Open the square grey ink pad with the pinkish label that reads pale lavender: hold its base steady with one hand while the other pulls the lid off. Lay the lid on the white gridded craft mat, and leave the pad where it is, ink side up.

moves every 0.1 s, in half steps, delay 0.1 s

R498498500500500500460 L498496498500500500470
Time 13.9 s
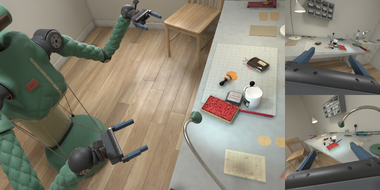C548 R466662351590507542542504409110e327746317 L486665531572507431431505428110e372758597

R506500506500504502460 L504498490502500502500
R517504517500508504460 L517502477506498506500
R533510530500514506460 L534506459509496512500
R544516540500520510460 L547508444511496517500
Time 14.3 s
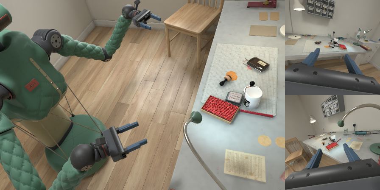C548 R469663354592509538538505408058e329746318 L489666528573511432431504427080e374756598

R554520548499522512479 L555512434513496519500
R560522555499524514500 L559512427517496521500
R561524557499526514500 L562512423517494521500e599438488
R563522559499528514500 L564512421517494523500e603442473
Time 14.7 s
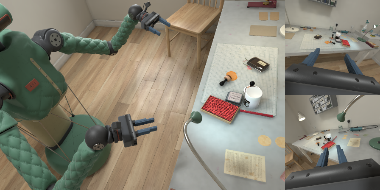C548 R481668364596518523522507403026e342748328 L502669514572528436433502426080e389745601

R563524559499528514500 L564512419517494523500e604444461
R559522557499528514500 L564510423517496521500e598448450
R550518548499524512500 L553508432513496519500
R538510540500516510500e540458492 L538504448509496514500
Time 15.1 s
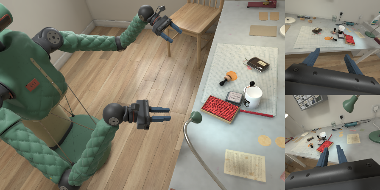C548 R495674377596528503501508400026e358748345 L516673497568547444436501423080e410733594

R529506533500512508500e521404399 L528502457510498510500
R525508525500512506500e516366365 L526502459510498510500
R527514523502514508500e523354385 L530504459508498510500
R533514528502514510500e538358422 L534504457507498512500
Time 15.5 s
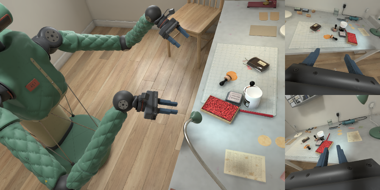C548 R503677385594534492488508401026e366724326 L524675487564558449438500422080e424726583

R537514532500514510500e548374460 L538506456509496512500
R540516536500516510500e556394493 L542506448511496515500
R546518546499520512500e571410527 L549508438513496517500
R554520554499524514500e583424558 L555510428515496521500
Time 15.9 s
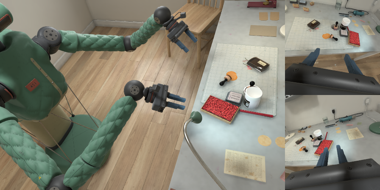C548 R511681392590540481477506403026e374705321 L533677478559567455439499420080e432722574

R559522561501526516500e589430578 L562510421517494523500
R557524559501526516500e584422582 L562510423517494521500
R557522561499522512500e578404580 L562508423513496517500
R559522559500518510500e572398583 L562508423511496515500
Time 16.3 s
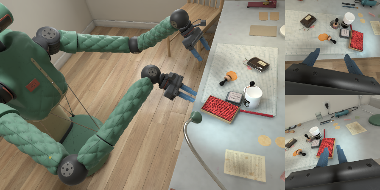C548 R526687406579549463457502410026e395682338 L548681460547581466443499418080e448709548

R561524557500514508500e564404589 L564508423510496510500
R561526557500510506500e558416597 L564510421506498506500
R563530557e550424598 L566514421
R566532553e542460600 L566516423500498500500
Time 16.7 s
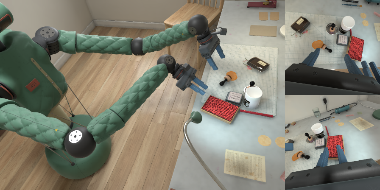C548 R540694418573552457450499414026e406661356 L563684443542586471444500417080e455699528

R566536547e535494602 L565518425
R558538539e530500597 L559516433500500498500
R549536528502498500500e522510585 L549522444
R537526518e519526571 L538516460
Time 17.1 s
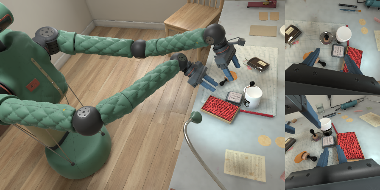C548 R554702426573552457449500414026e412657374 L576688429542586471444500417080e458690512

R522522511 L523514475e504478458
R512512505 L513508485e503478476
R502500502
hold
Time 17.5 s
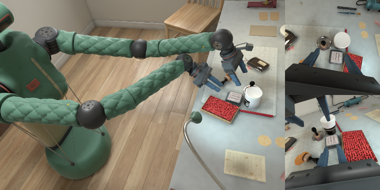C548 R557705428574553457450500413026e413659378 L580691425542586471444500417080e458687509

hold
hold
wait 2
R496494500 L496494500
L494492500
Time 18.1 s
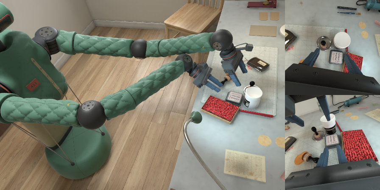C548 R557706428574553458450500413026e413660378 L580691425543586471444500417080e458687509

R496494500
hold
R496496498
R496496498
R498500498 L496498496502500502500
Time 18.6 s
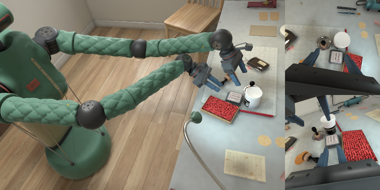C548 R557705427574553458450500413026e413659378 L579690425543586471444500417080e458687509

R504508496 L495506488504498506500
R510520492 L491518478508496510500e504464462
R514530491 L489532469509494514500e506448456
R516534491 L489536469511494517500e501446444
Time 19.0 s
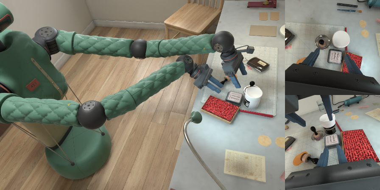C548 R559709427574553458450500413026e414662380 L579694422538589475446500416080e459682505

R514530493500502500500 L489540469511494517500e495452430
R506522494 L491536480509496512500e495462436
R500514498 L492524490506496510500e494466446
R498506498500500500540 L492512498504498508500
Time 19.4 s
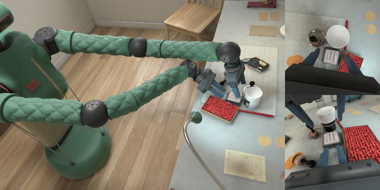C548 R562715425573553457449500414026e414665383 L578702417530594483449500414080e459676498

R498500500500500500540 L494502500
R498496498500500500540
R498496498500500500531
hold
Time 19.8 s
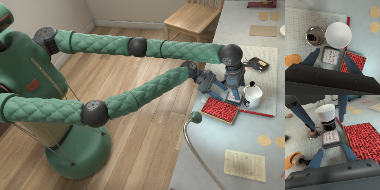C548 R562716425573553457449500414070e414666384 L577705417526595484449500414080e459674496

R496496498
hold
hold
hold
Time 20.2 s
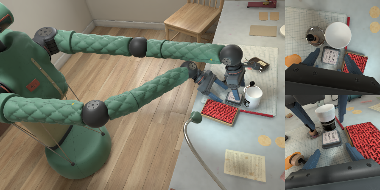C548 R562716425573553457449500414083e414666384 L577705417526595484449500414080e459674496

L496496500
Le499476474
Le501468480
Le501466482
Le499470480
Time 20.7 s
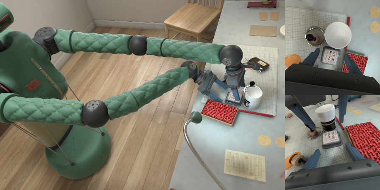C548 R562716425573553457449500414083e414666384 L577705417526595485450500414080e460670499

R498494498 Le499470476
R508496490 L496510498e497478474
R523496483500498498500 L498528500500498498500
R525498483 L498540500
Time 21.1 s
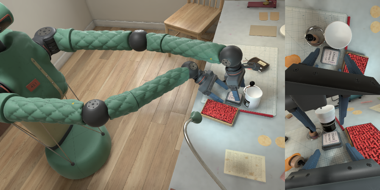C548 R564716424573553457449500414083e414666385 L577707416527595485450500414080e461666501

R519498487 L496540498
R508496492 L494524498e496500466
R500494496 Le497488468
L496490500e495480470
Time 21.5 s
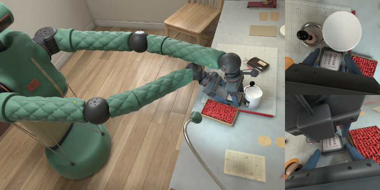C548 R568717422574553458450500413083e415667388 L578714416527595485450501413080e461667502

R494494500502500500460 L494496500e496488466
R496496498502500500460 L498500500e494494462
R496498498500500500460 L496508500
R498496500500500500460 L496506500
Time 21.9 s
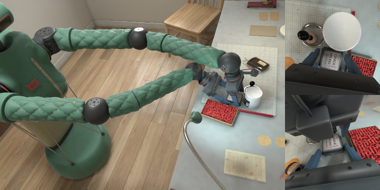C548 R568716422574553458450501413075e415667388 L577715416527595485450500413080e461665502

R498496500500500500490
R496496500500500500490
R494496498500500500490 L496496500500500500460
L496496500500500500460
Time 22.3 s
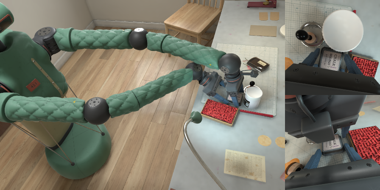C548 R568716422574553458450501413075e415667388 L578716416527595485450500413080e461665502

L494496500500500500460
L494496500500500500460
L496496502500500500490
L496496500500500500490
L496496500500500500490
hold
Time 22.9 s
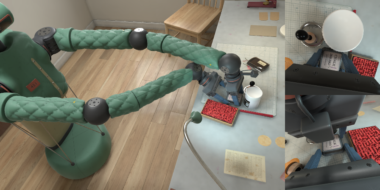C548 R568716422574553458450501413075e415667388 L578716416527595485450500413066e461666502

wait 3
R498498500 L496490502
L496484502
L494476500
L494472500
L496462500
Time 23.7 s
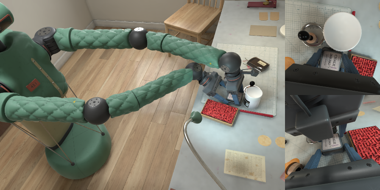C548 R568716422574553458450501413075e415667388 L577713416527595485450500413066e461664503

L498456500
L496460498
L496472500
L496484500
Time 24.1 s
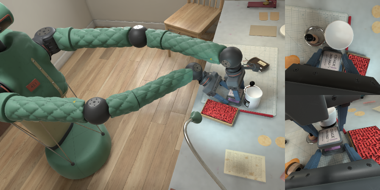C548 R568716422574553458450501413075e415667388 L577706416527595485450500413066e461660502

hold
hold
hold
L505494520
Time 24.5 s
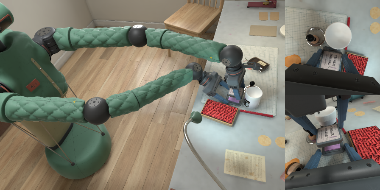C548 R568716422574553458450501413075e415667388 L578705416527595485450500413066e461660502

L518494541
L531492563
L533492572
L530492585
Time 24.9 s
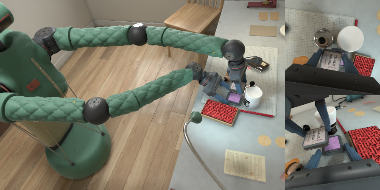C548 R568716422574553458450501413075e415667388 L584705428527595485450500413066e462659506

L522496591
L507498600
L493500600
L481502599
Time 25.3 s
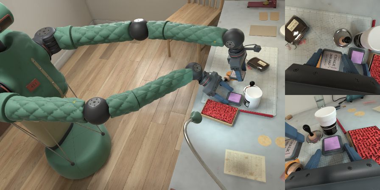C548 R568716422574553458450501413075e415667388 L587705449527595485450500413066e462661523

L474504597500502500500
L472504595
R496498498 L474504593
L474518587
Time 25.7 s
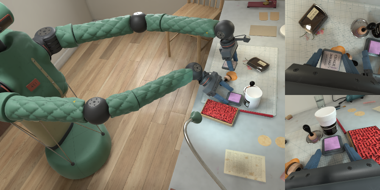C548 R568716422574553458450501413075e415667388 L582706466528595484449501414066e461663541

L477530575
L484538549
L491538528
L494530508
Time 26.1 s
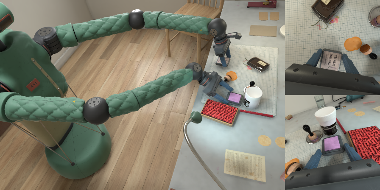C548 R568716422574553458450501413075e415667388 L579714480527595484449500414066e457667557

L496514504
L498504502
hold
hold
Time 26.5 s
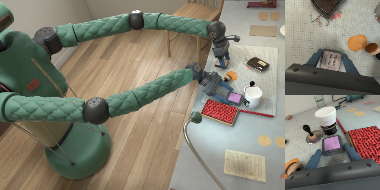C548 R568716422574553458450501413075e415667388 L579717482527595484449500414066e456670558

R496498500
R496498500500500500510 L496496498500500500516
R496498500500500500507
hold
L498496500
R496492500 L496492500
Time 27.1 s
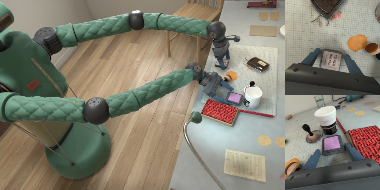C548 R568717422574553458450500413082e415667388 L579718481527595484449500414082e456670558

R492480502 L494480502
R486468505 L492464504500500498500
R475454511502500504500 L486448505496500494500
R467446517506500510500 L476436509493500488500
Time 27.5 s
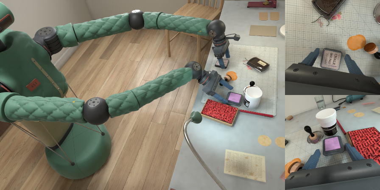C548 R567714422574553458450500413082e415666386 L578715482527595484449500414082e456668560

R457438524509500516500 L465430518489500481500
R449436528509500518500 L455430526487500479500
R449442528507500516500 L453438526487500479500
R455454524506500510500 L459450520487500479500
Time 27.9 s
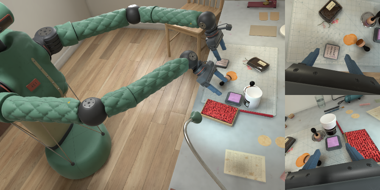C548 R559702427568562461450500413082e414658380 L571701486539590478450500414082e450666575

R465464516504500506500 L467464517489500483500
R475476511 L475474511492502490500
R486484505 L486482505
L494490500498500498500
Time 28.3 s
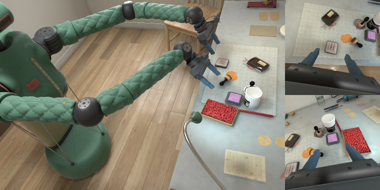C548 R551694431565567462450499413082e413653376 L564693490549582471449500414082e443667589

hold
hold
R498496500 L496496500
hold
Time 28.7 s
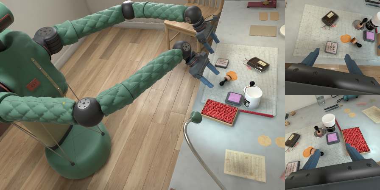C548 R551694431564567463450499413082e413653376 L564693490550582471450500414082e443667589

hold
L498496500
hold
hold
